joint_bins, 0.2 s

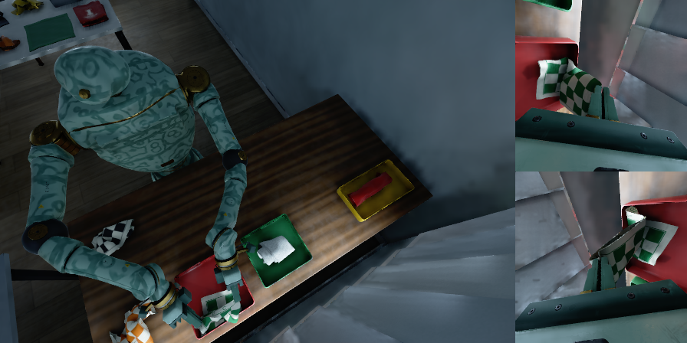R joints 104 19 -108 65 -129 40 142, 772 -103 177, 74 21 -64, -65 0 -76, 3. L joints 76 4 -49 58 44 -67 -35, 772 32 180, 75 -22 -62, 64 1 77, 2. Torso joints 255. Base. Camera 763 118 1005, -37 21 -91, 50 87 0

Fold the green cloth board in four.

124 128 128 128 127 128 128 8 125 127 127 126 128 127 129 8 128 128 128 128
